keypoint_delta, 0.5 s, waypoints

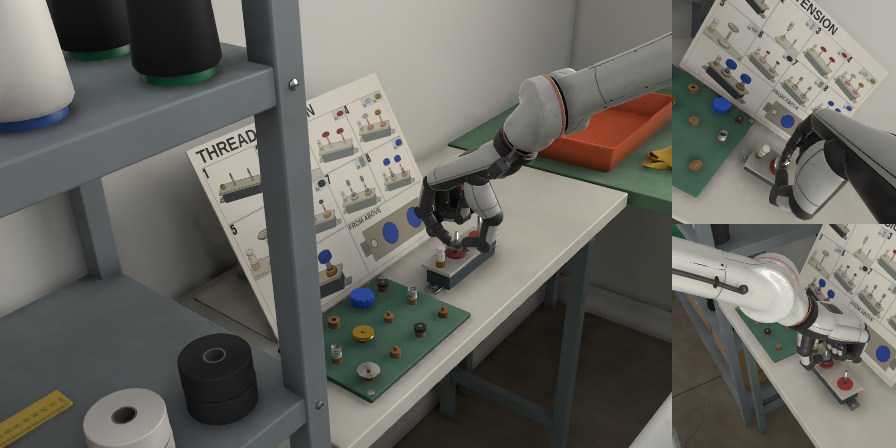R 162 608 1016, 0 100 0, -75 0 66, 9, tips 25 44 154, 25 85 157, 9 63 96, -14 59 85, -30 58 77. Base. Camera 656, -2 48 88, 100 5 0

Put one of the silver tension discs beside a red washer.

R500509500493500507506500495t500504499i501496498m500500500r500500500l501500500 B500500500
